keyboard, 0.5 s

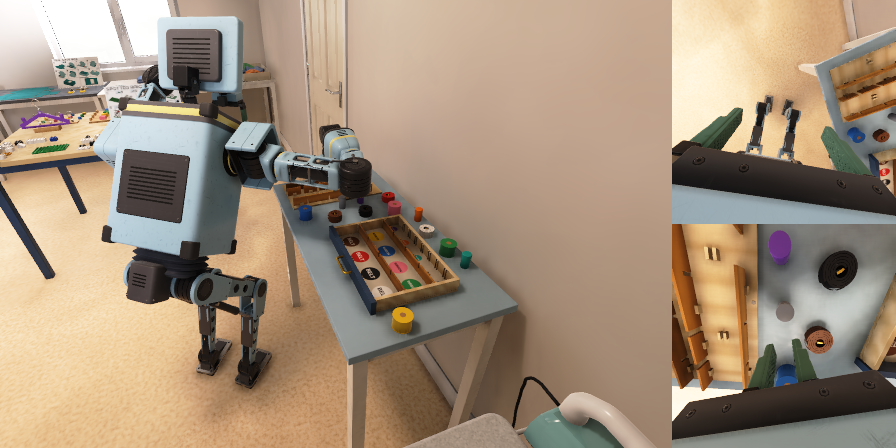R -25 621 1234, 1 100 0, 60 -1 -80, 24. L -432 417 1411, 0 100 0, 95 0 -30, 110. Base. Camera 720, -1 54 84, 100 2 0

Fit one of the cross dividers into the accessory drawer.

R> a42 f24 w59 e16
